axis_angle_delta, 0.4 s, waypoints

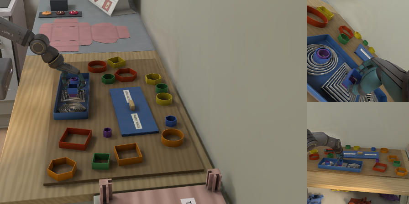R 468 -237 920, 1 -1 -100, 100 -8 1, 34, tips 13 16 104, 17 62 105, 3 63 105. Base. Camera 513 -1652 1661, 17 85 -50, 98 -18 3

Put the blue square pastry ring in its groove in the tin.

position: 0.0 0.0 -1.2; rotation: 0.55 0.17 0.82 1.1; gripper: 2.0; thumb: 0.1 1.1 -0.2; index: 0.0 -0.8 -0.2; middle: 0.0 -0.3 0.0
base: 0.0 0.0 0.0
